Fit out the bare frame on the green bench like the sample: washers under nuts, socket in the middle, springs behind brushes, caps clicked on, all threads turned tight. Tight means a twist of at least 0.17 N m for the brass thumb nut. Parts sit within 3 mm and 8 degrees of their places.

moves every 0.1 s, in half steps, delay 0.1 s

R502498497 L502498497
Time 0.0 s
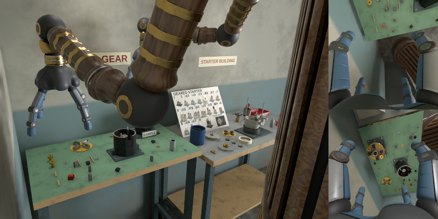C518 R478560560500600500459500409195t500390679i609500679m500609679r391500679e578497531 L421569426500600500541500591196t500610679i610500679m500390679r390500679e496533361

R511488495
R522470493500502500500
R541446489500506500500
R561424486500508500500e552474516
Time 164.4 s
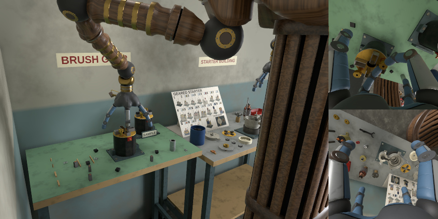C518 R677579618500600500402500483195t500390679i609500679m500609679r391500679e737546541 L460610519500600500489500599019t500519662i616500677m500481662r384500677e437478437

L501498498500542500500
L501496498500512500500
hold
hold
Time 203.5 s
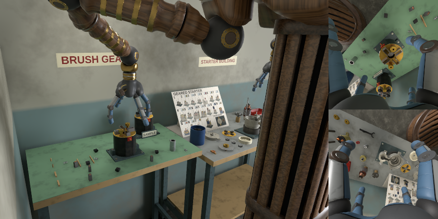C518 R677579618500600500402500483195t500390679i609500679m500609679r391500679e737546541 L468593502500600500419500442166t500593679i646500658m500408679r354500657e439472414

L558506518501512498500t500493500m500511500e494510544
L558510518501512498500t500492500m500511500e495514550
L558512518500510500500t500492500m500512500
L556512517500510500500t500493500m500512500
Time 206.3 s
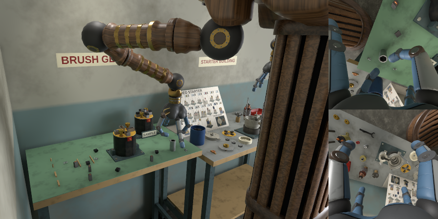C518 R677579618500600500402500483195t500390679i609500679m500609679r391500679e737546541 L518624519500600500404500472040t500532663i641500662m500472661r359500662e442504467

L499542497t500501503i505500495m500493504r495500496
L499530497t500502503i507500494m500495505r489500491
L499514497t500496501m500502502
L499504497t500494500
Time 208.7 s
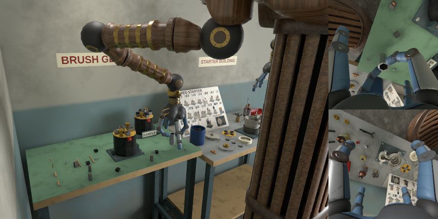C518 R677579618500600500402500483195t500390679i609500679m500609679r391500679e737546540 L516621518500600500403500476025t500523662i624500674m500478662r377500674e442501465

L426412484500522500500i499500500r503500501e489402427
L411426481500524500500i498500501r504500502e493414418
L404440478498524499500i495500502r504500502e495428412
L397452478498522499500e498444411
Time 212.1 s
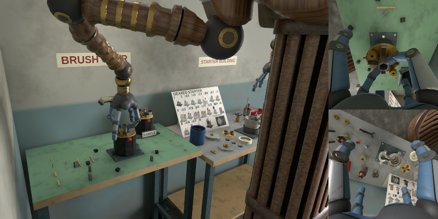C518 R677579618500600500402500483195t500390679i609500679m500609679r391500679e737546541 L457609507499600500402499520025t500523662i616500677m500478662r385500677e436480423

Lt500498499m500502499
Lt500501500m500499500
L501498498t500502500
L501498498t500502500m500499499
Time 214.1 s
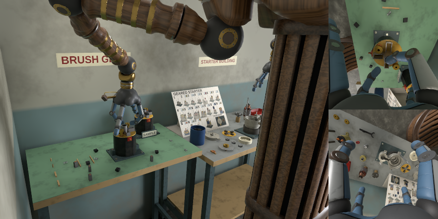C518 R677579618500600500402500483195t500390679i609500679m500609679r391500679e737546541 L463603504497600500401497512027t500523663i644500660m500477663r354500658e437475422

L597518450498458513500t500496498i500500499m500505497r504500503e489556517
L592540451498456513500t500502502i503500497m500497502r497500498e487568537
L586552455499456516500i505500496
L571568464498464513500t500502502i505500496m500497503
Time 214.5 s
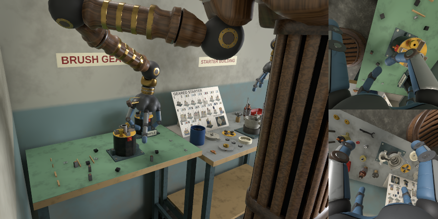C518 R677579618500600500402500483195t500390679i609500679m500609679r391500679e737546541 L483608494487599496403486481021t500521662i641500662m500480661r355500659e436484425

L546580476500476507500i504500496
L523576484499486504500i501500499
L508558491i501500499
L501536496i503500497
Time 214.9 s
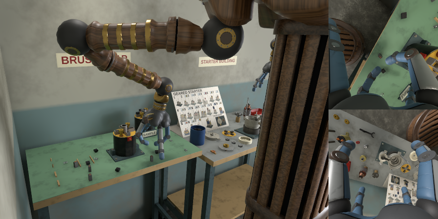C518 R677579618500600500402500483195t500390679i609500679m500609679r391500679e737546541 L492624489482598493408480466025t500522663i644500660m500478663r355500658e435504435

L498520499
L501508498
L501502498
hold
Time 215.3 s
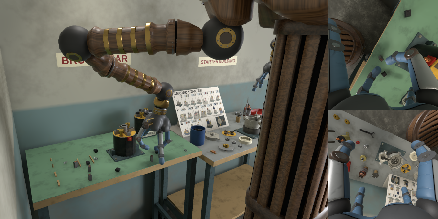C518 R677579618500600500402500483195t500390679i609500679m500609679r391500679e737546541 L492628490482598493408480466025t500522663i643500660m500478663r355500658e435509436

Li504500496
hold
L499506497
L499516497
L501528498501500498500
L501538498
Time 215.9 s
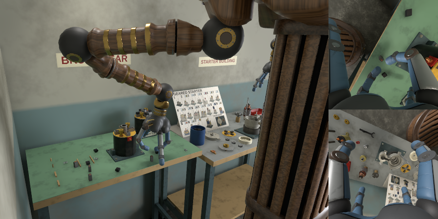C518 R677579618500600500402500483195t500390679i609500679m500609679r391500679e737546541 L492630490482598493408480466025t500522663i643500660m500478663r355500658e435510436

L501536496e502524504
L499526497t500499500i503500498m500501500e501514506
L501514498t500495500m500505500
L501506498
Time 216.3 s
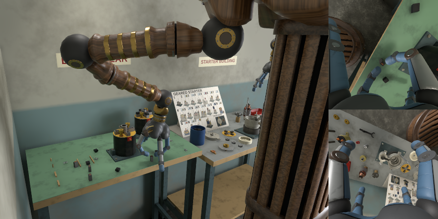C518 R677579618500600500402500483195t500390679i609500679m500609679r391500679e737546541 L492637490482598493408481466024t500522663i644500660m500478663r355500658e436515437

Lt500495500m500506500
Lt500495500m500506500
Lt500495500m500506500
Lt500495500m500506499
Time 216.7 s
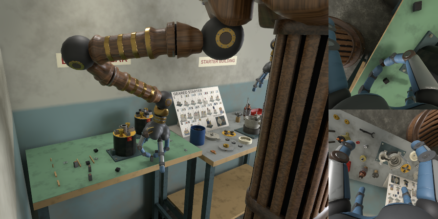C518 R677579618500600500402500483195t500390679i609500679m500609679r391500679e737546541 L492638490482598493408481466012t500516663i646500658m500484664r355500658e436516437

Lt500495500m500506499
Lt500499499i499500501m500503498
Lt500497497i494500505m500506495r503500502
Li492500506m500506494r507500506
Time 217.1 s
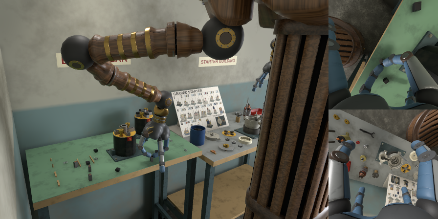C518 R677579618500600500402500483195t500390679i609500679m500609679r391500679e737546541 L492638490482598493408481466006t500512664i646500658m500487665r355500658e436515437

Lt500495497i492500506m500507496r509500507
Li492500506r506500505
Li492500506r504500503
Li492500505
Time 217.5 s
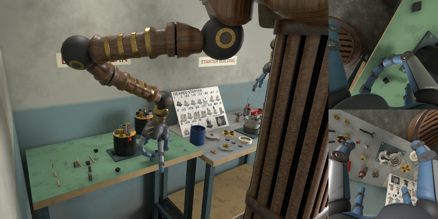C518 R677579618500600500402500483195t500390679i609500679m500609679r391500679e737546541 L492638490482598493408481466005t500513664i637500664m500488664r367500668e436516437

Li492500505
L499496497i492500505
L499486497
L499466497i494500504m500507495r499500499
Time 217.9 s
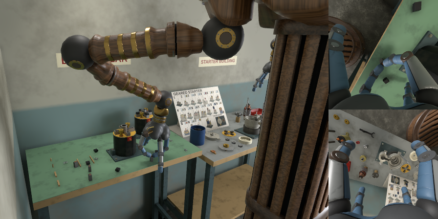C518 R677579618500600500402500483195t500390679i609500679m500609679r391500679e737546541 L492637490482598493408481466005t500513664i627500671m500488664r369500669e436515437

L501442496
L496418499502498501500
L489398502500496500500
L469394510500492500500e498406474
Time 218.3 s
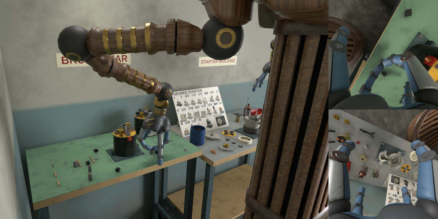C518 R677579618500600500402500483195t500390679i609500679m500609679r391500679e737546541 L492625490482598494408481465005t500512664i622500674m500488664r371500671e435507435

L443402519500486500500e502406465
L423412527498482499500e506412463
L411422534498480499500e508426467
L409440534500482500500e508450471
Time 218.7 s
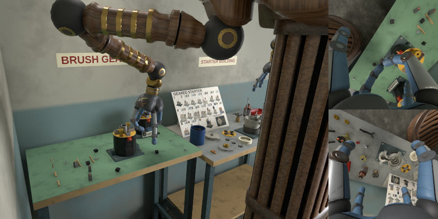C518 R677579618500600500402500483195t500390679i609500679m500609679r391500679e737546541 L481604494483598492412481457005t500512664i622500675m500488664r372500672e435487427

L409460534502484501500e505472479
L429486526502488501500e502492494
L458512515e498510506
L479522505
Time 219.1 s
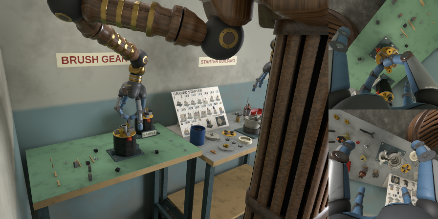C518 R677579618500600500402500483195t500390679i609500679m500609679r391500679e737546541 L463595501484598490418481447005t500512664i621500675m500488664r372500672e437479423

L493516500
L499508497
hold
hold
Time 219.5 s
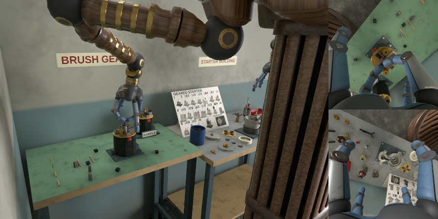C518 R677579618500600500402500483195t500390679i609500679m500609679r391500679e737546541 L460599503484598490418481446005t500512664i621500675m500488664r372500672e436482424

hold
hold
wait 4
L501514498502500497500
L500526500503498495500
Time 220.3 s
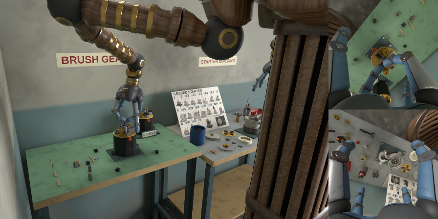C518 R677579618500600500402500483195t500390679i609500679m500609679r391500679e737546541 L460599502484598490418481446005t500512664i621500675m500488664r372500672e436482424

L498530499504498498500
L499526497504498498500
L501520498
L501514498
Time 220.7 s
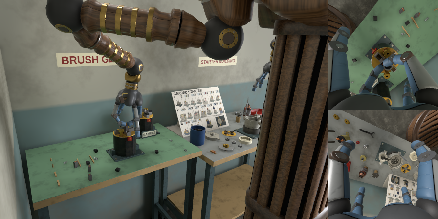C518 R677579618500600500402500483195t500390679i609500679m500609679r391500679e737546541 L461605503486599492418484445005t500512664i621500675m500488664r372500672e435487422

hold
hold
hold
L499506497497500505500
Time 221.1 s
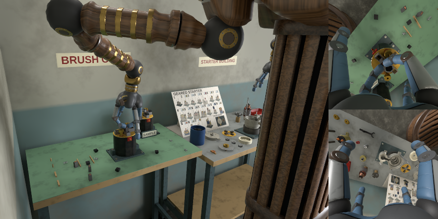C518 R677579618500600500402500483195t500390679i609500679m500609679r391500679e737546541 L461607503487599492418485445005t500512664i621500675m500488664r372500672e435489422

L500512500493500510500
L500510500493500510500e501498544
L500506500496500509500
hold
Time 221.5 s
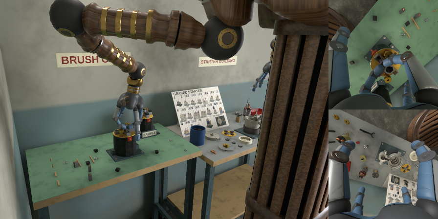C518 R677579618500600500402500483195t500390679i609500679m500609679r391500679e737546541 L461608503482598489419478445005t500513664i621500675m500488664r372500672e435489428

hold
hold
hold
Lt500496497m500504497r497500498
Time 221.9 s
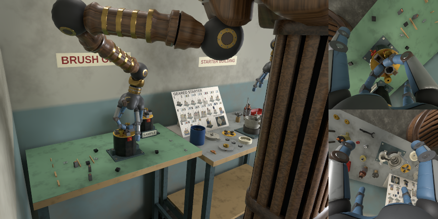C518 R677579618500600500402500483195t500390679i609500679m500609679r391500679e737546541 L460609503479597488420476446005t500513664i621500675m500488664r372500672e435489430

Lt500499499m500502499r499500499
Lt500501500m500499500r499500500
Lt500502500m500498500
Lt500503500m500497500r498500499
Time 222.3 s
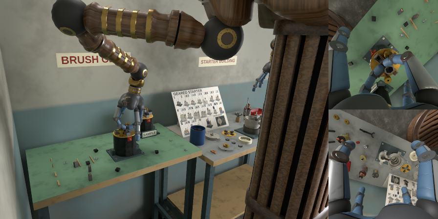C518 R677579618500600500402500483195t500390679i609500679m500609679r391500679e737546541 L460609503479597488420476446006t500513664i621500675m500488664r373500673e435489430

Lt500503500m500497500r499500500
Lt500504500m500496500
Lt500504500
L499500497t500504501m500498500
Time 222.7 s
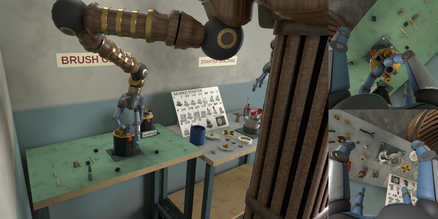C518 R677579618500600500402500483195t500390679i609500679m500609679r391500679e737546541 L461609503479597488420476446011t500515663i621500675m500485664r371500671e435489430

Lt500504502
hold
L499500497t500503502
hold
L501500498
Lt500502502
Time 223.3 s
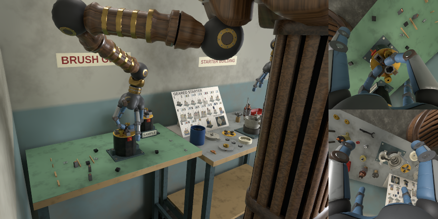C518 R677579618500600500402500483195t500390679i609500679m500609679r391500679e737546541 L461609503479597488420476446016t500518663i621500675m500483664r373500673e435489430

Lt500502502
Lt500501502
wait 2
L499484497t500506501i512500493m500495500r491500494
L496468492499502497500t500507500i516500490m500495499r493500495
L472468466502506489500t500503498i516500489r487500490
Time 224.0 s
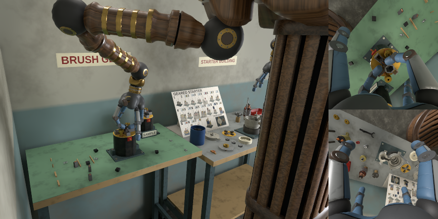C518 R677579618500600500402500483195t500390679i609500679m500609679r391500679e737546541 L461607504479597488420476446019t500520665i623500674m500482664r372500672e435488430

L447480439508510481500t500499498i513500490r491500493e509470387
L432498419511514473500i510500492e517472366
L428512414514518469500t500498499i507500494r494500495e523496356
L430522418515520467500r495500496e527526366
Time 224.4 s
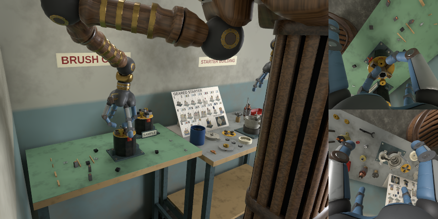C518 R677579618500600500402500483195t500390679i609500679m500609679r391500679e737546541 L452603493491599493413489451025t500523663i642500661m500478663r364500666e437481409

L432528422517518468500r495500496e529548379
L433536425515516474500i501500499e528558403
L432548422511510483500r495500496e523556431
L442560429506506492500r495500496e516552455
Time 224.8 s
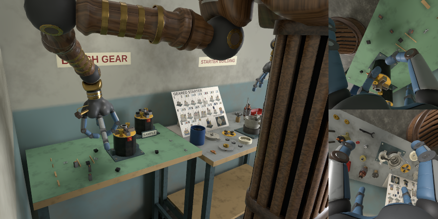C518 R677578618500600500402500483195t500390679i609500679m500609679r391500679e737546541 L437609477514599504408515464024t500522663i645500658m500478663r361500664e443490383

L456566443r495500496e509552477
L472562464r495500496e500542493
L487548484499500502500e499528502
L498530496
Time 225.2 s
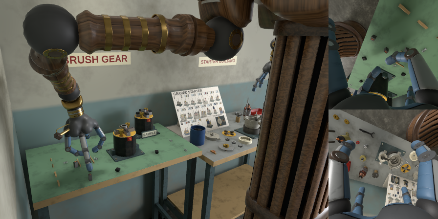C518 R677578618500600500402500483195t500390679i609500679m500609679r391500679e737546541 L427623464519598507408520467024t500522663i645500658m500478663r356500660e446501376

L503518499r498500498
L501506498
L501502498
hold
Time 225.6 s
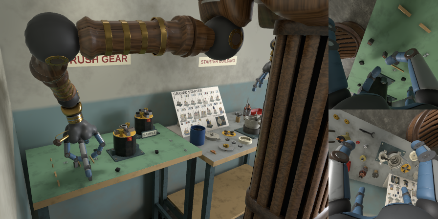C518 R677579618500600500402500483195t500390679i609500679m500609679r391500679e737546541 L427628464518598506408519466024t500522663i645500658m500478663r356500659e446504377

hold
L501498498
hold
L501500498
L501510498
L503520499
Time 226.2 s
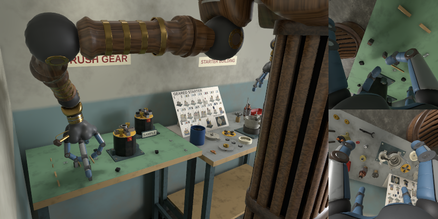C518 R677579618500600500402500483195t500390679i609500679m500609679r391500679e737546541 L427628464518598506408519466024t500522663i645500658m500478663r356500659e446504377

L502532501
L500538500502500501500
L501532498e498518506
L501520498t500497500m500503500r498500498
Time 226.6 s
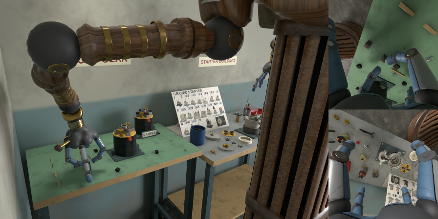C518 R677579618500600500402500483195t500390679i609500679m500609679r391500679e737546541 L427635464518598506408519467024t500522663i645500658m500478663r356500659e445509378

Lt500495500m500505500
L503502499m500505500
Lt500495500m500505500
Lt500495500m500505500
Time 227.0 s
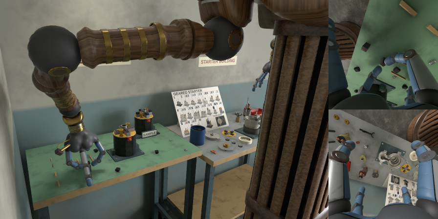C518 R677578618500600500402500483195t500390679i609500679m500609679r391500679e737546541 L427638464518598507408519467016t500518663i645500658m500482663r357500660e445510378

Lt500495500m500505500
Lt500495500m500506500
Lt500495500m500506499
Lt500499499m500502498
